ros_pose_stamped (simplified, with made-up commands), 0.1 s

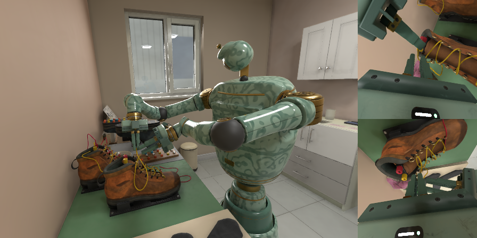R 551 -166 1004, 13 40 -91, -98 19 -6, 4. L 532 -127 1005, 91 -21 -37, -38 0 -93, 15. Base. Camera 710 511 1280, -47 -85 -22, -87 49 -3
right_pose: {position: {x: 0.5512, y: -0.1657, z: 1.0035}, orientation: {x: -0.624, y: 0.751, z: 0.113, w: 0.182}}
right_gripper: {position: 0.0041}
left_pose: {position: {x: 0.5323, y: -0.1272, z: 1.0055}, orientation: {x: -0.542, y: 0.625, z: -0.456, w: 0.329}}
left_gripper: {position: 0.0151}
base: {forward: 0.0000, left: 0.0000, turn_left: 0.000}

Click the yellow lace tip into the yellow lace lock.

right_pose: {position: {x: 0.5512, y: -0.1656, z: 1.0035}, orientation: {x: -0.624, y: 0.751, z: 0.113, w: 0.182}}
right_gripper: {position: 0.0000}
left_pose: {position: {x: 0.5470, y: -0.1295, z: 0.9985}, orientation: {x: -0.567, y: 0.602, z: -0.487, w: 0.282}}
base: {forward: 0.0000, left: 0.0000, turn_left: 0.001}
